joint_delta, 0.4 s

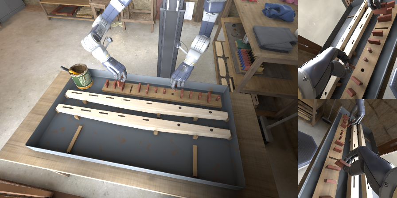R joints 80 45 -84 98 79 -83 -63, 398 -234 126, 0 0 -100, 25 97 0, 7, tips 15 36 124, 24 59 125, 6 59 125, -10 41 58, -21 40 53. L joints 17 0 -30 117 13 -82 -20, 398 80 126, 0 0 -100, -82 57 0, 9, tips 15 -35 124, 24 -59 125, 6 -60 125, -10 -41 58, -21 -41 52. Torso joints 579. Base. Camera 966 38 744, -58 -11 -80, -18 98 -1

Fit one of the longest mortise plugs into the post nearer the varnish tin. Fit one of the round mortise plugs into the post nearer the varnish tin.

R563496558449444556608493t501513496i499495499m500494498r499501499l500501499 L510566515440541500490491t501489497i499505498m500505498r500499499l500500500
